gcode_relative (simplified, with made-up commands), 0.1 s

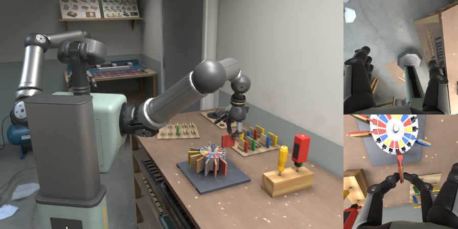R 232 -593 173, 11 6 -99, 86 49 13, 3, tips 0 -9 145, 23 104 128, 0 11 146, -23 104 128. L 606 238 278, 0 0 -100, 0 -100 0, 126, tips 0 76 145, 23 -74 147, 0 -74 147, -23 -74 147. Base. Camera -888 -471 678, 93 12 -35, 12 -99 -1

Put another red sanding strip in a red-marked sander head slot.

T1 G91 G1 X-0.4 Y0.4 Z-1.6 A0.0 B0.0 C0.0 S0.0
